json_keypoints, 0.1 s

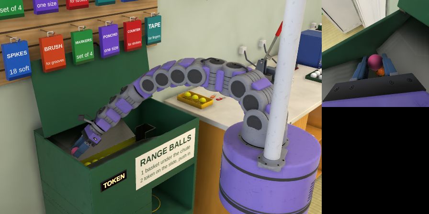R 791 155 978, 47 57 -68, 77 -64 -1, 40. Base. Camera -182 1231 1850, 42 -81 -42, -89 -46 1
{"arm": {"points": [735.5, 86.8, 1059.1, 768.2, 174.5, 978.1, 814.5, 135.5, 977.2]}, "base": [0.0, 0.0, 0.000]}

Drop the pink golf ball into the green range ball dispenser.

{"arm": {"points": [742.0, 106.0, 1031.5, 779.9, 189.4, 950.4, 816.9, 158.5, 950.2]}, "base": [0.0, 0.1, 0.000]}
